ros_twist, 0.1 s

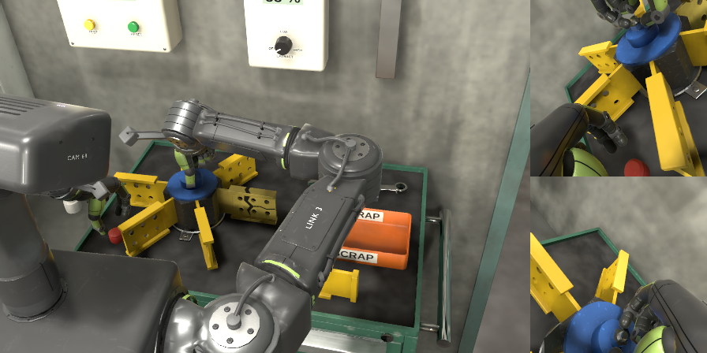R 527 2 1065, 0 1 -100, 96 28 0, 12, tips 18 28 106, 17 66 108, 7 43 74, -10 41 65, -21 39 59. L 433 148 1016, 1 0 -100, -97 24 -1, 42, tips 15 -18 124, 24 -76 125, 6 -75 125, -10 -40 66, -22 -39 59. Base. Camera -324 -349 1762, 77 18 -62, 18 -98 -6

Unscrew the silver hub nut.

right_twist: {linear: {x: -0.005, y: 0.001, z: -0.003}, angular: {x: -0.03, y: -0.01, z: -1.98}}
right_gripper: {position: 0.012}
right_thumb: {thumb_x: 0.000, thumb_y: 0.000, thumb_z: 0.000}
right_index: {index_x: 0.000, index_y: 0.000, index_z: 0.000}
right_middle: {middle_x: 0.000, middle_y: 0.000, middle_z: 0.000}
right_ring: {ring_x: 0.000, ring_y: 0.000, ring_z: 0.000}
right_little: {little_x: 0.000, little_y: 0.000, little_z: 0.000}
left_twist: {linear: {x: 0.000, y: 0.000, z: 0.000}, angular: {x: 0.00, y: 0.00, z: 0.00}}
left_gripper: {position: 0.042}
left_thumb: {thumb_x: 0.000, thumb_y: 0.000, thumb_z: 0.000}
left_index: {index_x: 0.000, index_y: 0.000, index_z: 0.000}
left_middle: {middle_x: 0.000, middle_y: 0.000, middle_z: 0.000}
left_ring: {ring_x: 0.000, ring_y: 0.000, ring_z: 0.000}
left_little: {little_x: 0.000, little_y: 0.000, little_z: 0.000}
cmd_vel: {linear: {x: 0.000, y: 0.000}, angular: {z: 0.00}}
